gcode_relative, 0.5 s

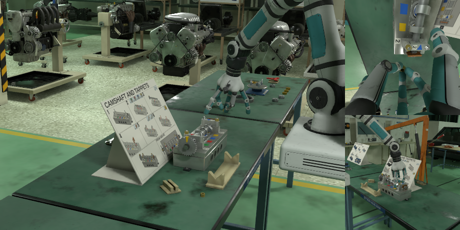R 476 -269 162, 19 -12 -97, 65 -73 22, 10, tips 0 -12 146, 92 -30 144, 7 11 146, -8 11 147, -89 -29 145. Base. Camera -54 1502 674, 38 -88 -29, -92 -40 3

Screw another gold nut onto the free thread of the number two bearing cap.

G91 G1 X35.8 Y1.8 Z11.6 A-7.7 B8.5 C47.2 S0.0
M100 (index) -1.8 0.3 0.3
